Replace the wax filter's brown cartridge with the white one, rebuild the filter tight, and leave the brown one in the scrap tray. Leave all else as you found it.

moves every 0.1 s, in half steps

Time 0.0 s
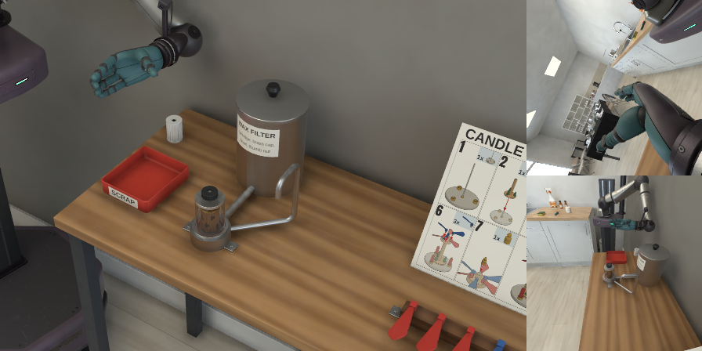C540 R438720579504483402401512494096t515488623i521606624m504606625r487607622l472604602e404671660

R498498499
R496500495497500490500
R494500485493502475500
R488502472484506448500
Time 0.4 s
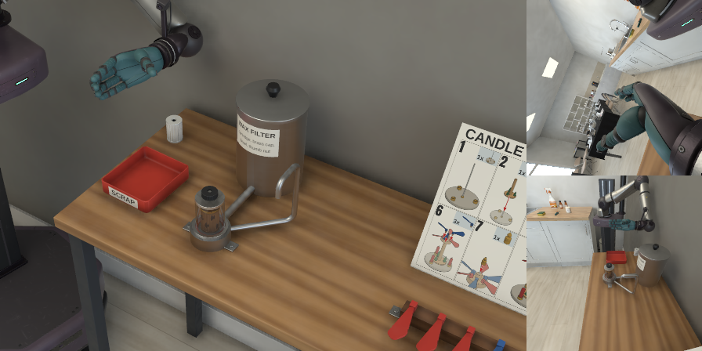C540 R438720577502480402402519494096t515488623i521606624m504606625r487607622l472604602e405672660

R486504456476508421500
R483506445468512399500e512508490
R480508437462516384500e510506491
R480510437458522379500e511506489
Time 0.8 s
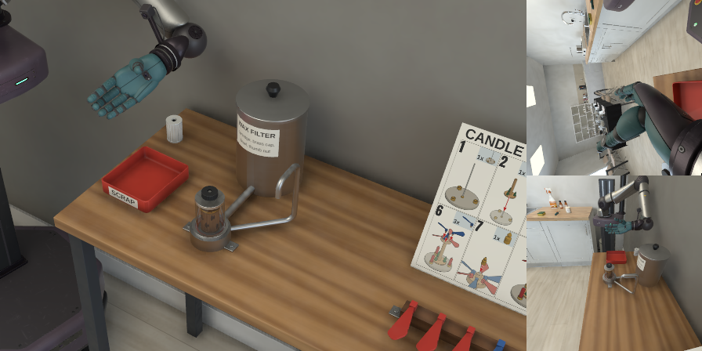C540 R434720569481467408426566492096t515488623i521606624m504606625r487607622l472604602e406672658

R480510437457528375500e511502487
R483512438456534377500
R485512440456538377500
R486512442456544379500
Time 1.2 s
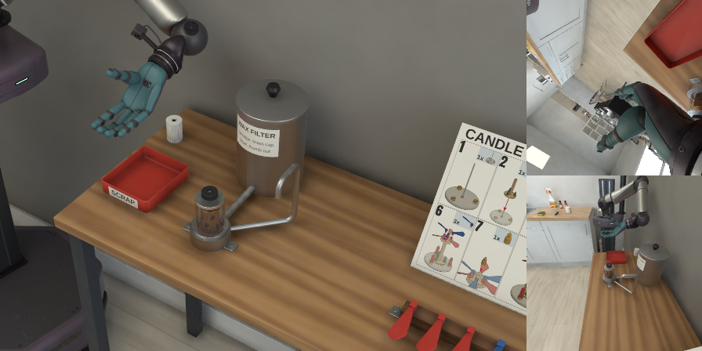C540 R430723560442471424480596479096t515488623i521606624m504606625r487607622l472604602e409673655

R488512443457550381500e511498478
R489510445457556383500e513500478
R491510444458560385500e513500478
R493508446458564387500e511498478
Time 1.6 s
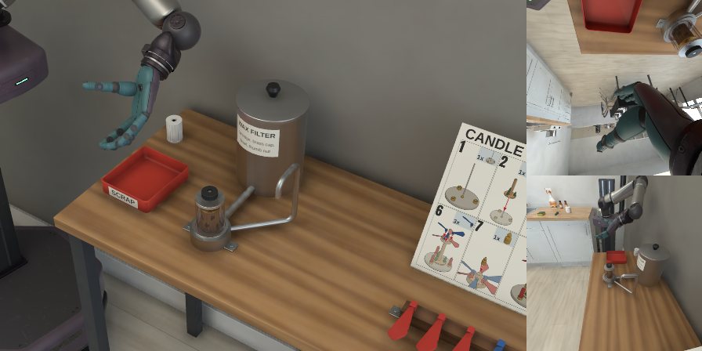C540 R428725553415499447525587457096t515488623i521606624m504606625r487607622l472604602e410672652

R495506445459568389500
R498502447461572390500
R497500445464576392500
R497496445465580396500
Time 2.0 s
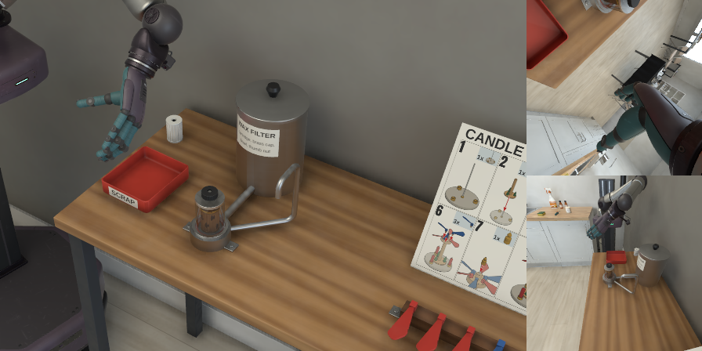C540 R428729544416550481544545423096t515488623i521606624m504606625r487607622l472604602e412671648

R497494443467582397500e508496477
R499490442470584398500e509498479
R497488443472586398500e507498481
R497486443475586401500e507498481
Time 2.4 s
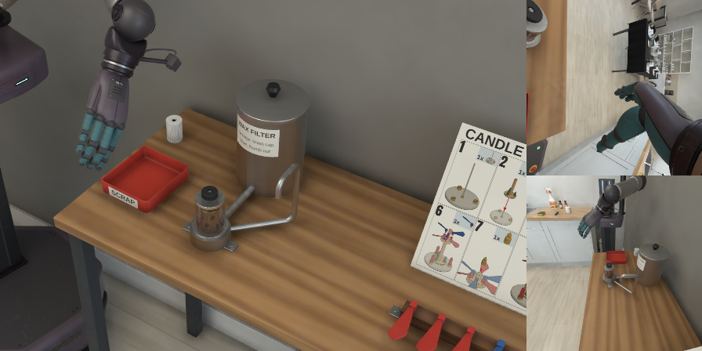C540 R429729536452588501518511402096t515488623i521606624m504606625r487607622l472604602e413670644

R496486447478582404500e505498486
R496488455482570420500
R495490466485556438500
R496492476491538459500
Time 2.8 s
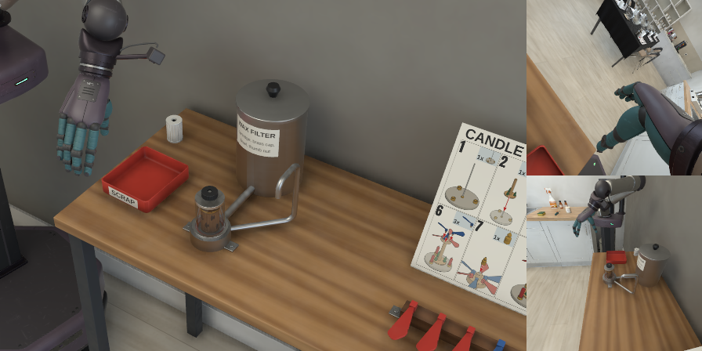C540 R430728529494600502482500402096t515488623i521606624m504606625r487607622l472604602e413670642

hold
R496496495497508490500
hold
hold
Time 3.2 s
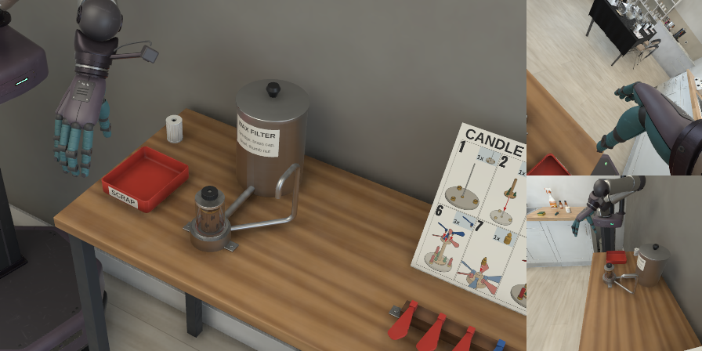C540 R431727528500600500476500403096t515488623i521606624m504606625r487607622l472604602e414670642

hold
hold
hold
R496500499
R494500500
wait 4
Rr500498500
Ri501500500m501500500r500475500l501490505
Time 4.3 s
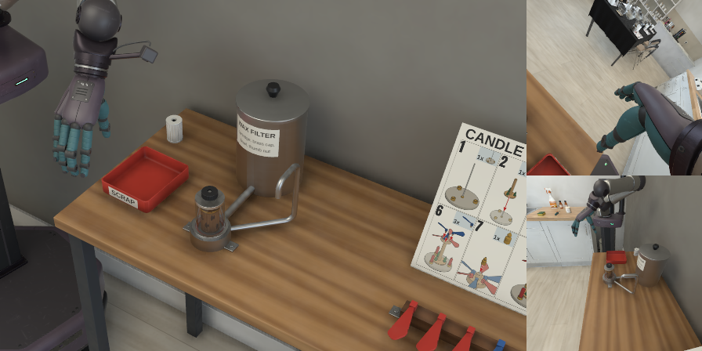C540 R430728528500600500476500403096t515488623i521606624m504606625r487606622l472604602e413670642

Ri502500500m502500500r501445484l504460505
R498498501i502500500r502441459l507438483
Rr502462446l506448457
Rr502487462l503476456
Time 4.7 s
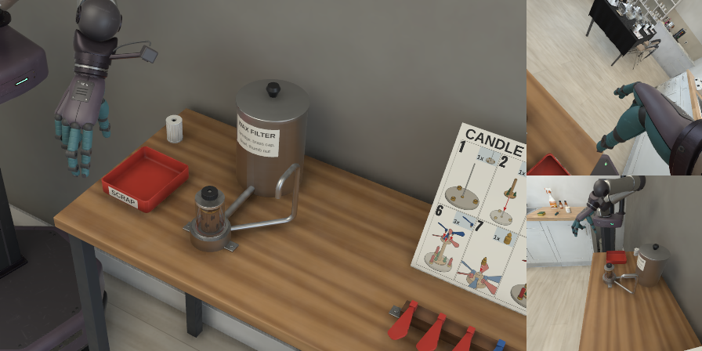C540 R430728528500600500476500403096t515488623i523606624m506606625r489541583l478542587e413670642

Rl500497473
Rr500500496l500500493
Rl501500498
Rl501500498 B501496504
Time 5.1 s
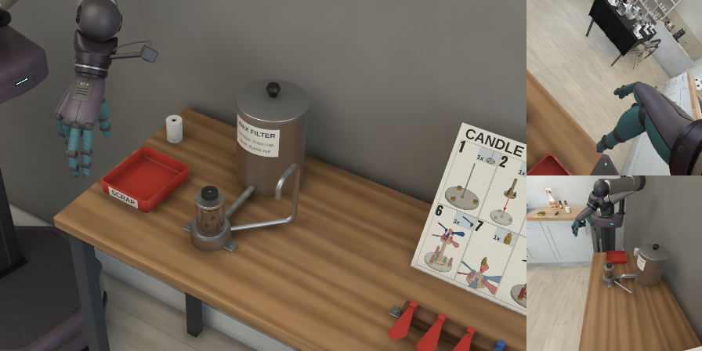C540 R430727528500600500476500403096t515488623i523606624m506606625r490540567l479538562e413670642

Rl501500498 B503490511
Rl500500499 B506483519
Rl500501499 B509477526
B511471533
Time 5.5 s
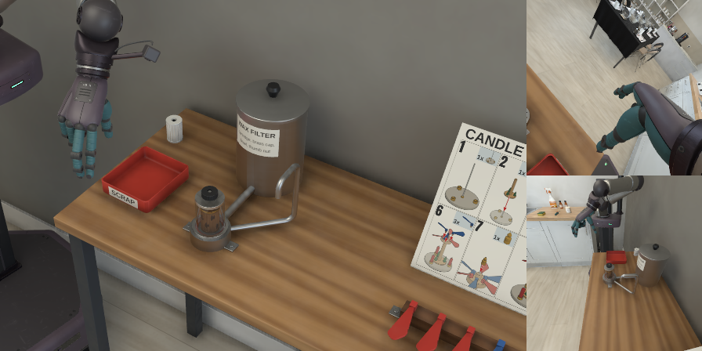C540 R432727527500600500481500402096t515488623i523606624m506606625r490540566l479539560e410670639

B513466540
B516460547
B518455553
B520451557
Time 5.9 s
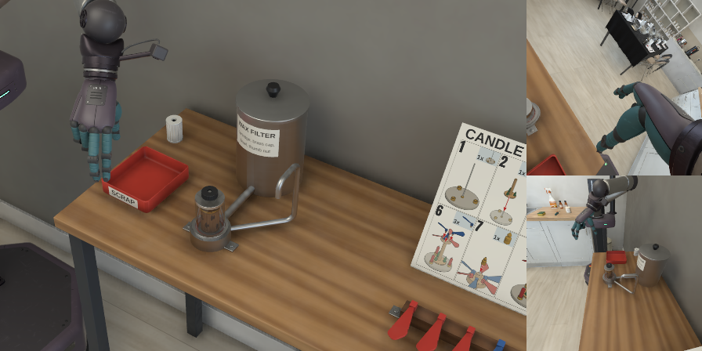C540 R437727526500600500493500400096t515488623i523606624m506606625r490540566l479539559e400670633

B522447562
B524443567
B525440570
B526438573
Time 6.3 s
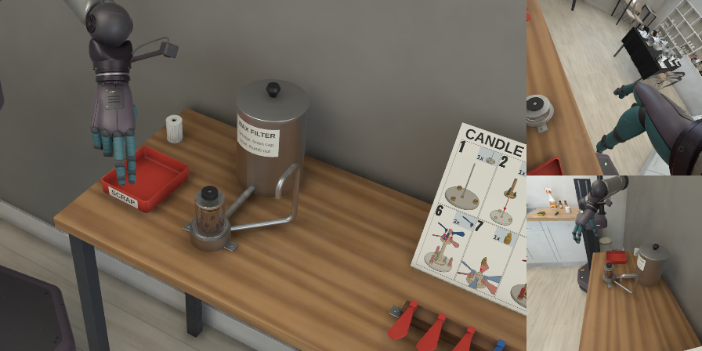C540 R447727524500600500515500401096t515488623i523606624m506606625r490540566l479539559e388670622

B527436576
B528435577
B528434578
B528434578
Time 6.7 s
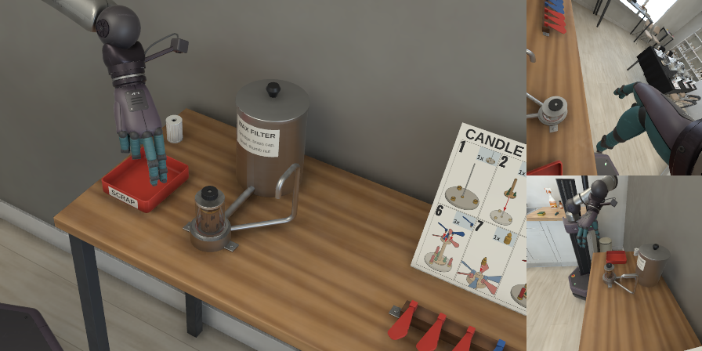C540 R458727524500600500537500407096t515488623i523606624m506606625r490540566l479539559e378670606

B528434578
B528435576
B527437574
B525439571
